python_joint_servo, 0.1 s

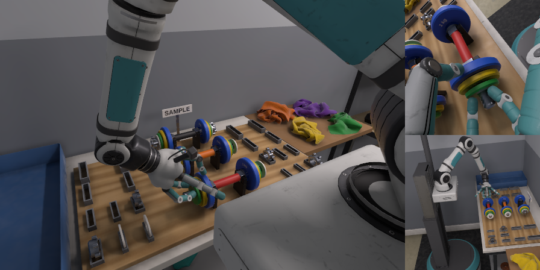R joints -38 47 110 -41 62 -20, 437 111 129, 0 -73 -69, -1 69 -73, 50, tips 0 -33 147, 113 -36 129, 19 27 147, -19 27 146, -111 -36 131. Torso joints 777. Base. Camera -9 324 561, 76 -41 -50, -46 -89 1
arm.servo_j([-0.661, 0.826, 1.928, -0.710, 1.083, -0.347])
arm.gripper.move(0.050)
arm.move_thumb(0.000, -0.033, 0.147)
arm.move_index(0.113, -0.036, 0.129)
arm.move_middle(0.019, 0.027, 0.147)
arm.move_ring(-0.019, 0.027, 0.146)
arm.move_little(-0.111, -0.036, 0.131)
torso.move(0.777)
base.move(0.000, 0.000, 0.000)

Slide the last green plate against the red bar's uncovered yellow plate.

arm.servo_j([-0.646, 0.821, 1.944, -0.726, 1.071, -0.344])
arm.move_index(0.113, -0.037, 0.129)
arm.move_middle(0.019, 0.027, 0.146)
arm.move_ring(-0.020, 0.026, 0.147)
arm.move_little(-0.114, -0.037, 0.128)
base.move(0.000, 0.000, 0.001)
